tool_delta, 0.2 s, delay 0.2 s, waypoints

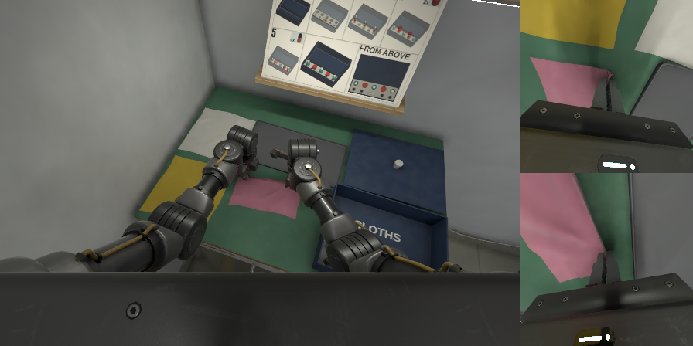R 119 769 395, 0 100 0, 34 0 94, 4. L -50 769 435, 0 100 1, 34 -1 94, 5. Base. Head 0 60. Camera 783, 0 87 50, 100 0 0

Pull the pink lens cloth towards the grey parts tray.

R499504502499500500502 L500495502501500500495 B500500501 E501500
